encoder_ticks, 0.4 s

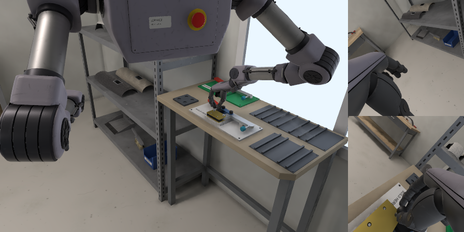R joints -39 42 118 49 -29 -21, 305 -353 63, 13 8 -99, 86 49 16, 9, tips 15 34 125, 22 60 125, 5 56 125, -12 42 56, -28 39 51. L joints -59 14 139 -2 -44 16, 180 300 116, 0 0 -100, -100 0 0, 96, tips 15 12 123, 26 -105 124, 5 -106 125, -16 -106 122, -40 -102 103. Torso joints 629. Base. Camera -663 224 628, 81 -31 -49, -36 -93 0
1604,2531,3396,2601,1717,1810,9,15,34,125,22,60,125,5,56,125,-12,42,56,-28,39,51,1374,2209,3635,2023,1552,2227,96,15,12,123,26,-105,124,5,-106,125,-16,-106,122,-40,-102,103,629,0,0,2048

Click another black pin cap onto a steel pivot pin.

1599,2534,3385,2632,1743,1782,0,17,55,117,21,50,122,5,47,121,-12,42,56,-27,39,51,1374,2207,3635,2022,1552,2226,96,15,12,123,26,-105,124,5,-106,125,-16,-106,122,-40,-102,103,629,0,0,2048
